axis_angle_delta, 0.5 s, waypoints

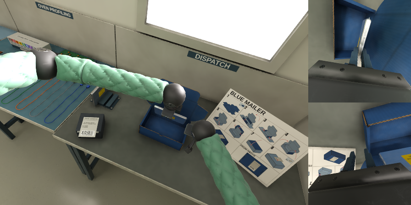R 839 -213 115, 49 9 -86, -19 98 0, 28. L 824 -64 192, 38 6 -92, 91 16 39, 11. Base. Camera 321 -195 808, 61 27 -74, 53 -84 13

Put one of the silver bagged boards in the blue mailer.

right position: 0.0 -0.1 -0.1; rotation: 0.67 0.73 -0.14 0.7
left position: 2.1 0.4 -5.1; rotation: -0.69 -0.13 0.71 0.1; gripper: 0.9
base: 0.0 0.0 0.0
